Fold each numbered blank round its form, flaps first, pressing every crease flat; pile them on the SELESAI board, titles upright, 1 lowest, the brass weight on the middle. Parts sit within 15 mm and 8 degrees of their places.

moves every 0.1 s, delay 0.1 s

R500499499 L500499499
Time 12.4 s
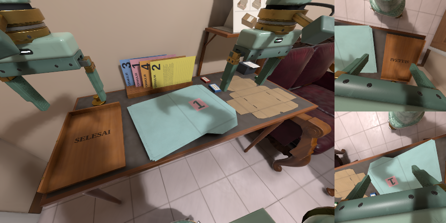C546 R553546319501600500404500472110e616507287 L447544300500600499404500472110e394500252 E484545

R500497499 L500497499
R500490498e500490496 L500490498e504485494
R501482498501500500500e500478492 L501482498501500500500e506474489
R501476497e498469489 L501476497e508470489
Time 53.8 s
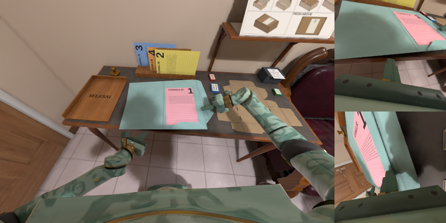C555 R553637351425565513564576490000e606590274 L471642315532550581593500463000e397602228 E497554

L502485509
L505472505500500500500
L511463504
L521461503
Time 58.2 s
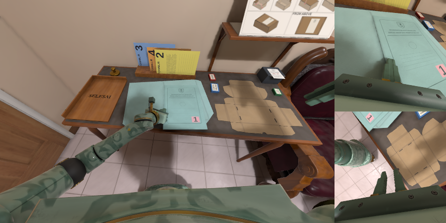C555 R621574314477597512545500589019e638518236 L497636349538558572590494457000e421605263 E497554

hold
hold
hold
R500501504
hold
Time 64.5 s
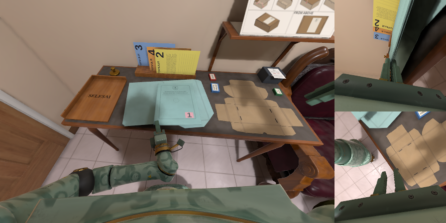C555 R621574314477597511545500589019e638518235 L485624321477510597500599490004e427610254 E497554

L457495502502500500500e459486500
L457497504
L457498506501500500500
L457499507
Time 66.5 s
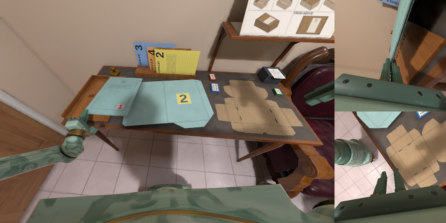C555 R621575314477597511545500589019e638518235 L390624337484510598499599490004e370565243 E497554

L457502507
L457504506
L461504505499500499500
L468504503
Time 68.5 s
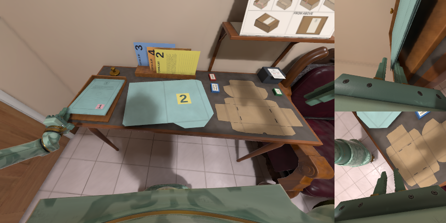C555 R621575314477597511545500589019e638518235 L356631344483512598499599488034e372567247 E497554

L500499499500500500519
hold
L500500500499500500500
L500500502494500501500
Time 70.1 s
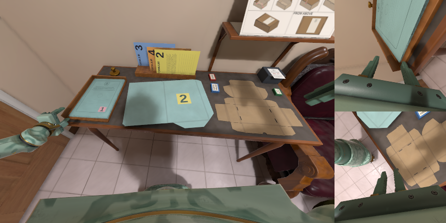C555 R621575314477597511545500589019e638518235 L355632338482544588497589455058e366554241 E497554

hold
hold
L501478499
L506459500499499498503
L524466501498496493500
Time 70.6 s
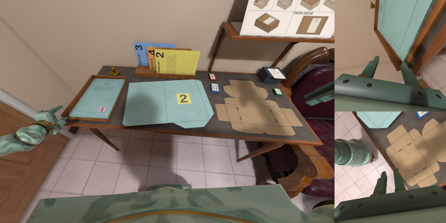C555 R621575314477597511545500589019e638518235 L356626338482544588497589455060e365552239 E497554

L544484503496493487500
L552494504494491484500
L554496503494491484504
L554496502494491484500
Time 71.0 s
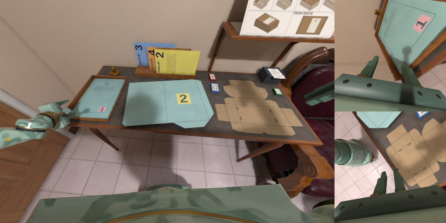C555 R621575314477597511545500589019e638518235 L375619340482553583520584450065e364548238 E497554

L553496502494492484500
L553495502494492484500e506503524
L554495502494491484504
L554494503494491484500
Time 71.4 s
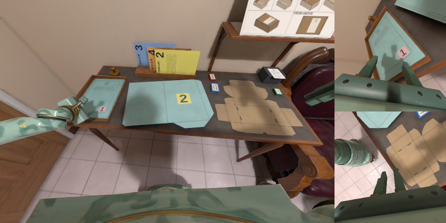C555 R621575314477597511545500589019e638518235 L399616341486564575546572448069e366549246 E497554

L554495502494491484500
L553495502495491484500
L553494503495491484504
L554494503494491484500
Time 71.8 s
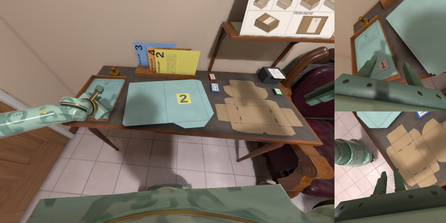C555 R621575314477597511545500589019e638518235 L422614342492573568569553451073e372553260 E497554

L555494503494492484500
L554493503495492484500
L554493503495491484505e526504531
L554494502494491484500
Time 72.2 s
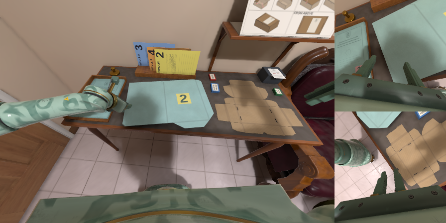C555 R621575314477597511545500589019e638518235 L447612344502579562585530458078e381557274 E497554

L555493502494492484500
L555493503495492484500
L550493503495492485500
L531495501497495491500
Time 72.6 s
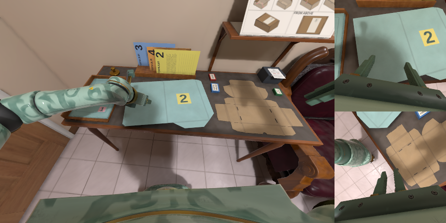C555 R621575314477597511545500589019e638518235 L471609346514582556595505469078e395559286 E497554

L510498500499499497503
hold
hold
hold
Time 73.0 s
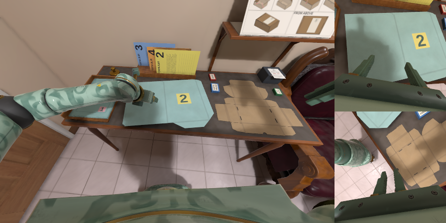C555 R621574314477597511545500589019e638518235 L476608346517582555596500471081e400560290 E497554

hold
B501500501
B503501503
B506503507
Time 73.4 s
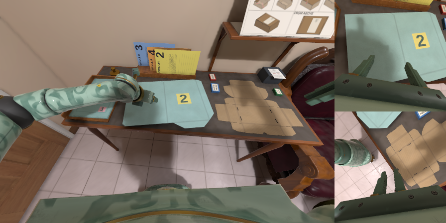C555 R621574314477597511545500589019e638518235 L476608346517582555596500471081e400560290 E497554

B510505511
B514506515
B516507518
B518509521
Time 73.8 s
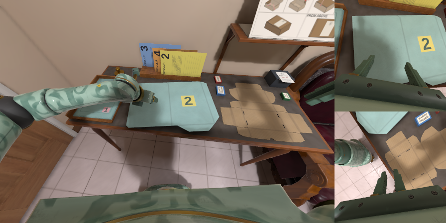C555 R621574314477597511545500589019e638518233 L476608346517582555596500471081e401560289 E497554

B521510523
B524511525
B525511527
B526512529
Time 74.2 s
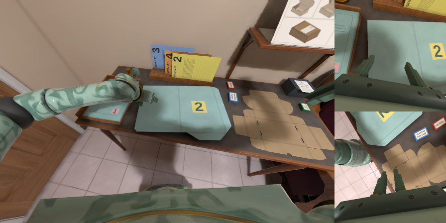C555 R621575314477597511545500589019e639518232 L476608346517582555596500471081e401560289 E497554

R500499499 B527513530
B527513531
B527513531
B527513530
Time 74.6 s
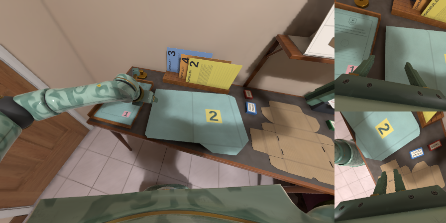C555 R621574314477597511545500589019e639518232 L476608346517582555596500471081e401560289 E497554

B527512529
B525511528
B523511526
B522510523
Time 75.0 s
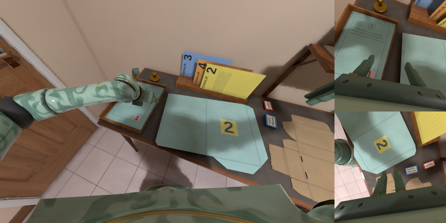C555 R621575314477597511545500589019e639518232 L476608346517582555596500471081e401560289 E497554

B520509521
B516508518
B513506515
B510504512
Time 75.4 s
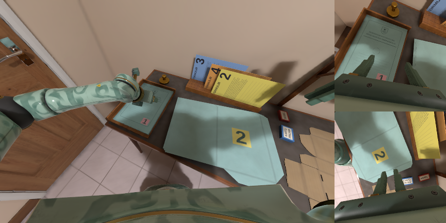C555 R621575314477597511545500589019e638518233 L476608346517582555596500471081e401560289 E497554

B507503508
B504502504
hold
hold
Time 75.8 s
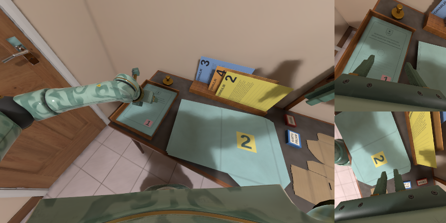C555 R621574314477597511545500589019e638518235 L476608346517582555596500471081e400560289 E497554

hold
hold
hold
hold
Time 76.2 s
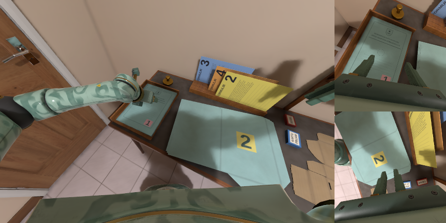C555 R621574314477597511545500589019e638518235 L476608346517582555596500471081e400560289 E497554

R503501500
R507503502501501501500e502508500
R510505504501503502500e504516500
R513508505501503503500e504519502
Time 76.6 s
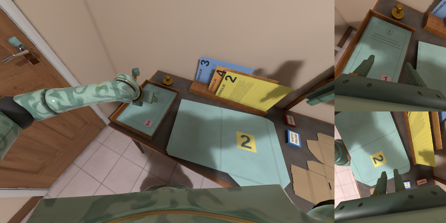C555 R623575315476596512546500589019e638519235 L476608346517582555596500471081e400560289 E497554

R514511508501503503500e503520505
R513512511501502503500e503524508
R512513514501501502500e503526512
R509513516e502523517
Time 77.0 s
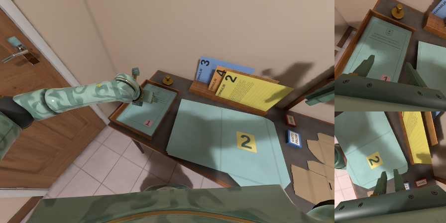C555 R629580319472595515549501587019e640529237 L476608346517582555596500471081e400560289 E497554

R506513519500500501500
R504510522499499500500
R502505522499498498500e496513526
R501500521500497497500e495504525 Le501498500
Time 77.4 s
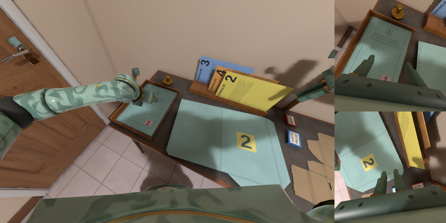C555 R632586328471595514548502588019e639538247 L476608346517582555596500471081e400560289 E497554

R501497520500497497500e495499523
R501495518500498496500e495498521
R500494514499499496500e495497516
R501494509500499497500e497495511
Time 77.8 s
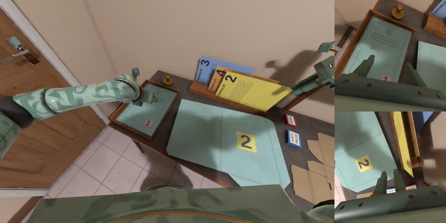C555 R632584336475596512545501589019e637539257 L476608346517582555596500471081e400560289 E497554

R501496504e498499506
Re500499502
hold
hold
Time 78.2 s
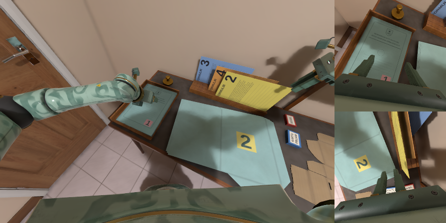C555 R632583338477597512544500590019e636538260 L476608346517582555596500471081e400560289 E497554

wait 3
R500499499
R500498497
hold
hold
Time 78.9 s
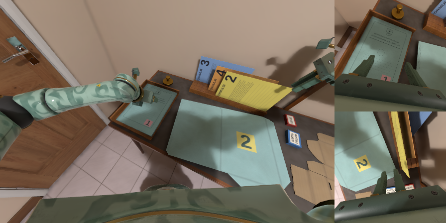C555 R632583338477596512544500590019e636538260 L476608346517582555596500471081e400560289 E497554

hold
R505503510
R511506520499501500500
R513507525
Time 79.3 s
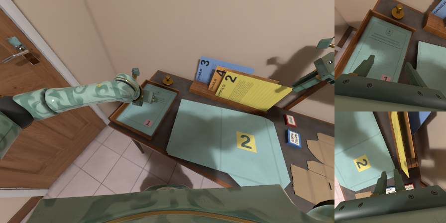C555 R633583340476596512544500590019e635538262 L476608346517582555596500471081e400560290 E497554

R512507524500501499500
R508509516
R504511508
R502514503
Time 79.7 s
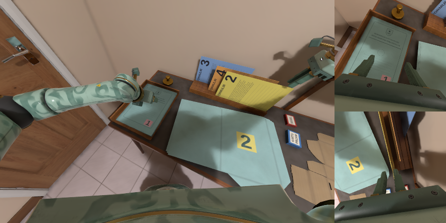C555 R638587349477597511545501589019e630538273 L476608346517582555596500471081e400560289 E497554

R501516501
R500514500
R500510499
hold
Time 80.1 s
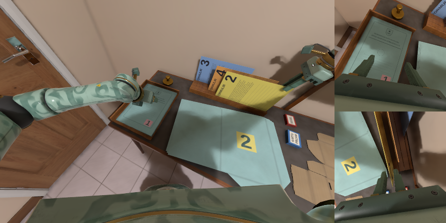C555 R638594350477597511545500589019e629541274 L476608346517582555596500471081e400560289 E497554

hold
hold
R500500500500500500481
hold
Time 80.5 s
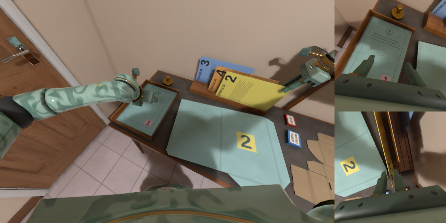C555 R638595350477597511545500589019e629541274 L476608346517582555596500471081e400560290 E497554

hold
hold
hold
hold
R499479499
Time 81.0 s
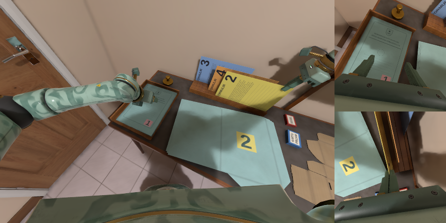C555 R639595350477597512545500589000e629541274 L476608346517582555596500471081e400560290 E497554

R495461499501501502500
R477463499505500509500
R458474498508500517500
R451480497509500520500
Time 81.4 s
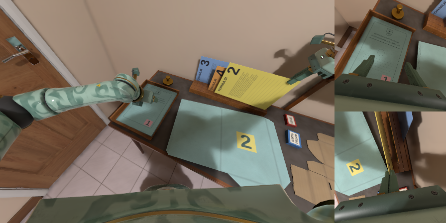C555 R634583350472595515545499589000e630538272 L476608346517582555596500471081e400560290 E497554

R450479497510500521500
R451476494511500521500
R453473491511500521500
R454472490511500522500
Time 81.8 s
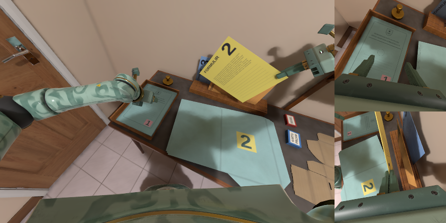C555 R613574348446579528545500589000e635540261 L476608346517582555596500471081e400560289 E497554

R454472490511500522500
R456472486511499521500
R457473482511499521500
R458473480510500521500
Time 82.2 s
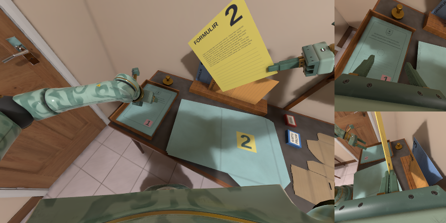C555 R593562343424553538545500589000e639539250 L476608346517582555596500471081e400560289 E497554

R463475480509500519500
R478484487506500512500
hold
hold
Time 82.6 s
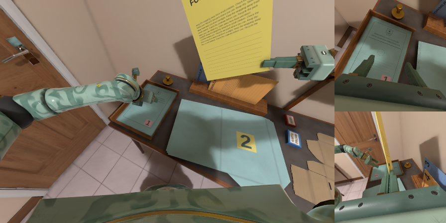C555 R578552336414527544546500589000e640535241 L476608346517582555596500471081e400560290 E497554

R500500500
hold
B495498495
B486494487
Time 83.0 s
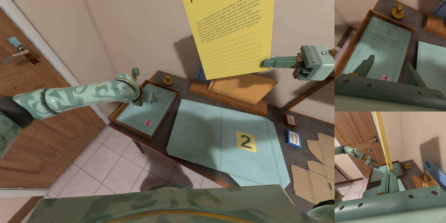C555 R578552336414527544545500589000e640535241 L476608346517582555596500471081e400560290 E497554

B477490479
B468487471
B461485464
B455483459
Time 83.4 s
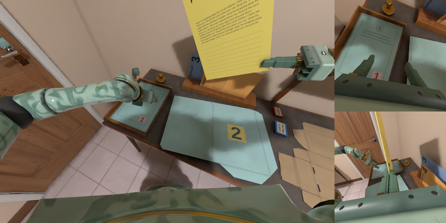C555 R578553336414527544545500589000e640535240 L476608346517582555596500471081e400560289 E497554

B452482456
B451482455
B451482456
B454482458
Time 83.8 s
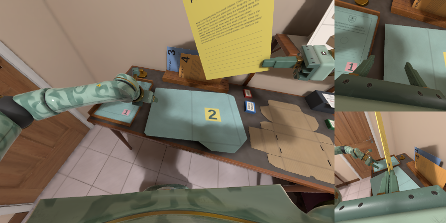C555 R578553336414527544545500589000e640535241 L476608346517582555596500471081e399560290 E497554

B459484462
B465486468
B473489475
B483493484
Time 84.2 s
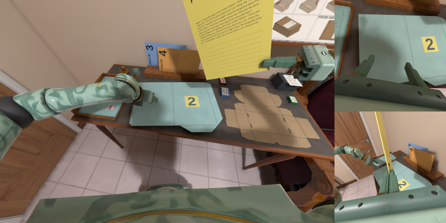C555 R578553336414526544545500589000e639535241 L476608346516582555596500471081e399560290 E497554

B492497493
hold
hold
hold
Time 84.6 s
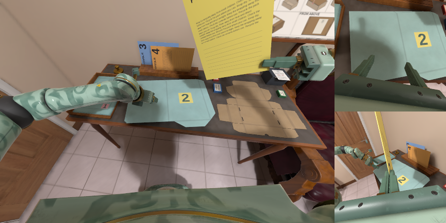C555 R578553336414527544545500589000e640535241 L476608346517582555596500471081e400560290 E497554

hold
hold
hold
R493516503490501504500
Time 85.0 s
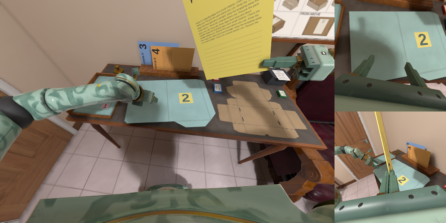C555 R578552336414527544545500589000e640535241 L476608346517582555596500471081e400560290 E497554

R487533506480502508500
R485539508477503510500
R485539507477503510500
R486538506476502510500
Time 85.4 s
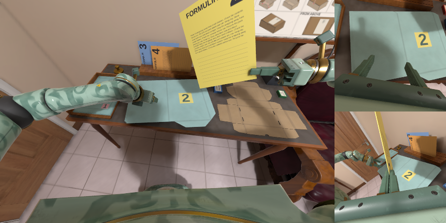C555 R574564338413528539547526585000e639539246 L476608346517582555596500471081e400560289 E497554

R486537506476502509500
R485537507477502509500
R485538507477503509500
R485538507477503509500
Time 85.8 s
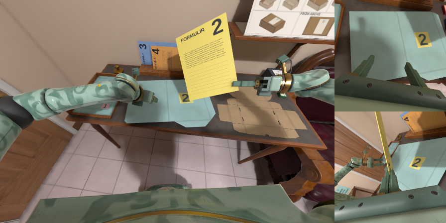C555 R567581341410529532543561567000e636547256 L476608346517582555596500471081e400560290 E497554

R485537507477503510500
R485537507477503510500
R486537507477502509500e484519523
R486536507477502509500
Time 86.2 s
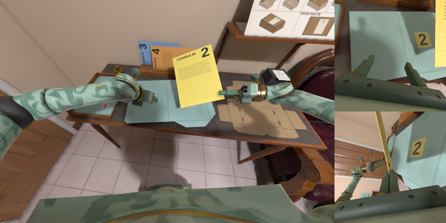C555 R560598344407526526534586538000e631557266 L476608346517582555596500471081e400560290 E497554

R486536507479503509500
R489536505483502508500
R494535504489501507500 L503500501
R498534502495501506500 L515506511
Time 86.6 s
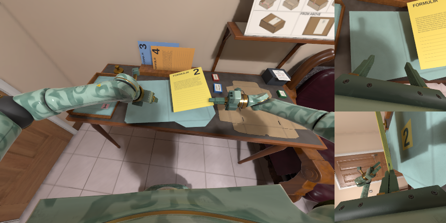C555 R555615347404521520523597507000e622567275 L476608346517582555596500471081e400560289 E497554

R501532501499501505500 L528513521
R502523500500501503500 L535516525
R500513500500500501511 L536515526
R500505499 L535515525
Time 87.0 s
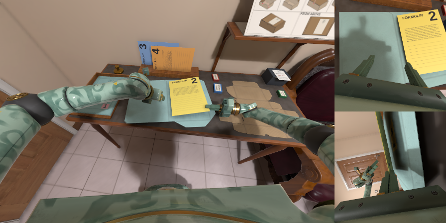C555 R555628348403515521515599501000e613577278 L486613354517582554596500471081e411563295 E497554

R500501499500500500513 L535516525
L536516526
R500500500500501498500 L535515525
R499501501497502490500 L533515523502501499500
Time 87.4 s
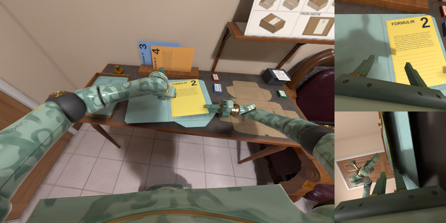C555 R554630348403514520515599501022e612578279 L502620366516582554596500471081e431566299 E497554

R499502501494504483500 L531515519504503498500
R499502500492506480500 L526515512508506497500
R500502500492506479500 L521515505510508497500
R500501501492506479500 L512515501507506498500
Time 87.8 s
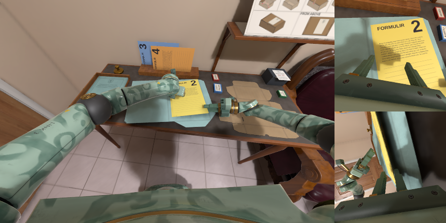C555 R554631348410537524536593492022e619570277 L515627374521579558594499467081e448568299 E497554

R501501501493506480500 L504515500
R507500501496504488500 L500513500
R514499500498501496500e503490500 L499511499
R518499494e506493495 L500508499
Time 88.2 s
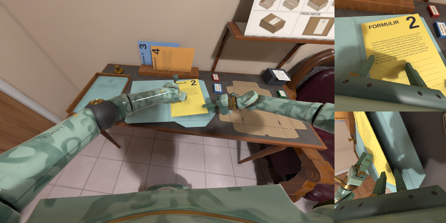C555 R555632349425561526558579481022e623559279 L518634375526575561592500462081e451572297 E497554

R519497487500500500491 L500507500500500500500
R519499472 L500507500
R517502462500499500496 L499508499
R511504465500496500500 L499508499
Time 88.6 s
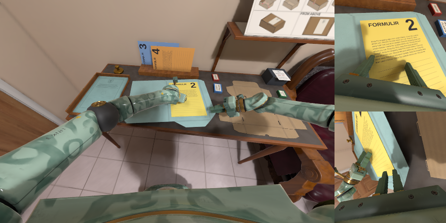C555 R564631342426562526558579480014e627556273 L518636375526574562592500462081e452573296 E497554

R504505474500491499500
R498506483500487498500 L499508499
R495506488501485498500
R494505490501484497500
